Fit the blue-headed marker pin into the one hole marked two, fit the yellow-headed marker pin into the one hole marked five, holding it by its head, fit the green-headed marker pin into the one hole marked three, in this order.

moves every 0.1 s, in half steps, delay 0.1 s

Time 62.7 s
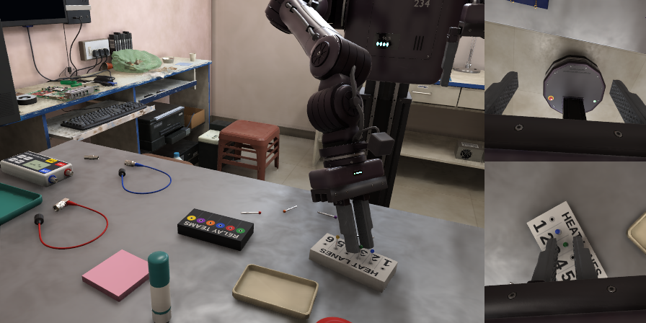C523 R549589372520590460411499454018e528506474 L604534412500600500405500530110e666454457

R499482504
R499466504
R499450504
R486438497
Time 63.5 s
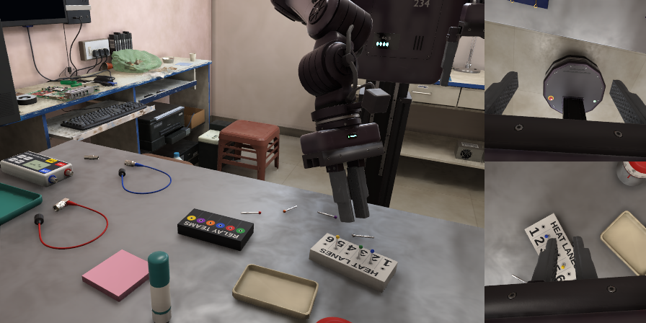C523 R544573369520589460411499454018e532499473 L604534412500600500405500530110e666454457

R476474488
R488484499
R495492505
hold
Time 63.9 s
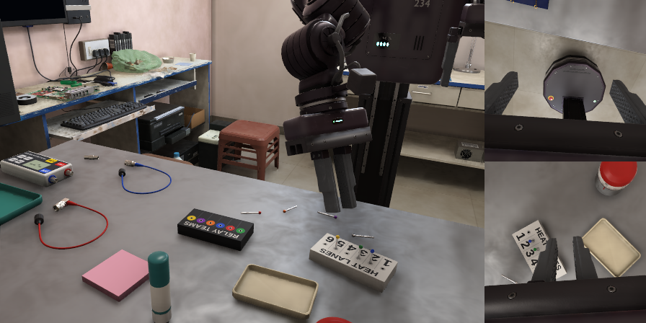C523 R536566363520590461411499454018e541502470 L604534412500600500405500530110e666454457

R502500509
hold
hold
hold
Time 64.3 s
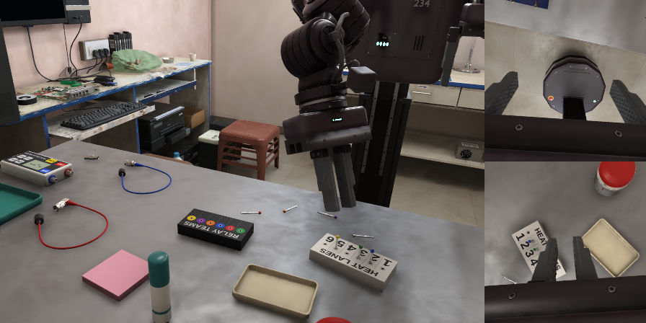C523 R536566363520590460411499454018e541502470 L604534412500600500405500530110e666454457

hold
hold
hold
hold
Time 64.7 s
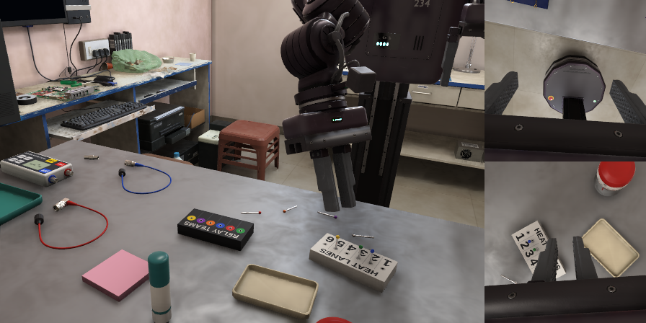C523 R536566363520590460411499454018e541502470 L604534412500600500405500530110e666454457

hold
hold
hold
hold
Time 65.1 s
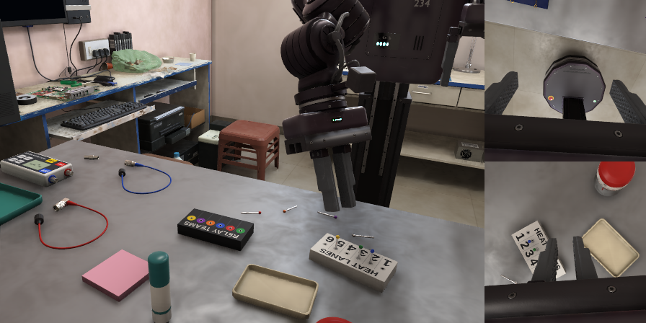C523 R536566363520590460411499454018e541502470 L604534412500600500405500530110e666454457

done
